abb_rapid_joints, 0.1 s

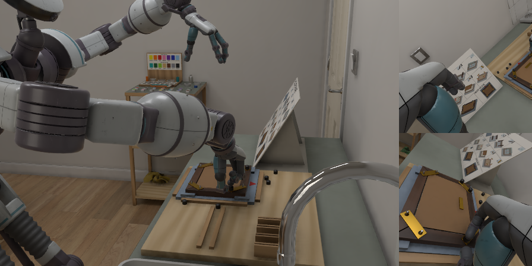R joints 121 39 -106 104 92 -39 -5, 709 -5 56, 0 0 -100, 38 92 0, 6, tips 24 38 133, 27 75 131, 9 54 93. L joints 83 95 -27 119 98 -75 14, 550 475 371, 1 0 -100, -97 25 0, 119, tips 21 14 152, 30 -130 154, 6 -130 154. Torso joints 419. Base. Camera 855 -1153 574, -19 94 -29, 98 19 -2
T_ROB_R: MoveAbsJ [121.5,39.3,-106.2,103.5,92.2,-38.8,-5.2], vmax, fine, tool0;
T_ROB_R: g_MoveTo 6.3;
T_ROB_R: Set_thumb [24.2,38.1,132.9];
T_ROB_R: Set_index [27.1,75.2,130.9];
T_ROB_R: Set_middle [8.8,54.3,92.6];
T_ROB_L: MoveAbsJ [82.6,95.4,-27.4,119.2,97.6,-75.3,13.5], vmax, fine, tool0;
T_ROB_L: g_MoveTo 119.0;
T_ROB_L: Set_thumb [21.4,13.5,151.9];
T_ROB_L: Set_index [29.9,-129.6,153.6];
T_ROB_L: Set_middle [5.8,-130.1,154.5];
Set_torso [418.6];
Set_base [0.0,0.0,0.0];

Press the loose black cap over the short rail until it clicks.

T_ROB_R: MoveAbsJ [122.1,38.9,-106.2,103.4,91.8,-40.5,-4.0], vmax, fine, tool0;
T_ROB_R: g_MoveTo 11.0;
T_ROB_R: Set_thumb [24.2,38.0,132.9];
T_ROB_R: Set_index [24.1,85.8,141.6];
T_ROB_L: MoveAbsJ [82.6,94.8,-27.1,118.9,97.3,-75.8,13.6], vmax, fine, tool0;
Set_base [-0.1,0.0,0.0];
